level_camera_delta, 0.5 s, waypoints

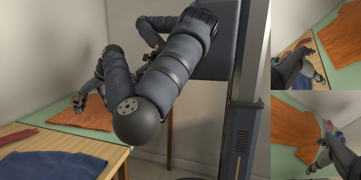R 30 299 962, 0 100 0, -75 0 66, 96, tips 15 -12 123, 21 106 124, 4 106 125, -13 107 122, -28 104 102. L -160 288 668, 6 100 -3, 96 -7 -27, 96, tips 15 12 123, 21 -106 124, 4 -106 125, -13 -107 122, -28 -104 102. Base. Camera 1201, -1 31 95, 100 4 0

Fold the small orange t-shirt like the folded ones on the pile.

R500500500t500500500i500500500r500500500l500500500 L533510546504506507500 B500500500
